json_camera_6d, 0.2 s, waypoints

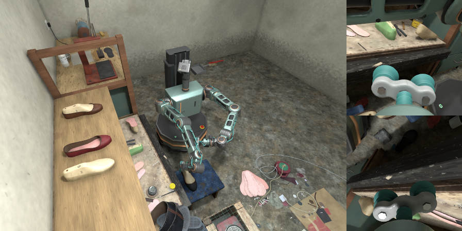R 61 373 1355, -51 19 84, -10 95 -28, 40. L 169 196 1398, -95 1 31, 21 -71 68, 40. Camera 1720, -1 -71 -71
{"right": {"position": [0.061, 0.373, 1.355], "rotation": [0.852, 0.231, 0.469, -0.104, 0.954, -0.282], "gripper": 0.040}, "left": {"position": [0.169, 0.196, 1.398], "rotation": [-0.226, -0.707, -0.670, 0.212, -0.707, 0.675], "gripper": 0.040}}

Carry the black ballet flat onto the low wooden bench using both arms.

{"right": {"position": [0.110, 0.433, 1.393], "rotation": [0.884, -0.086, 0.460, 0.230, 0.936, -0.268], "gripper": 0.040}, "left": {"position": [0.176, 0.297, 1.463], "rotation": [-0.243, -0.650, -0.720, -0.050, -0.733, 0.679], "gripper": 0.040}}
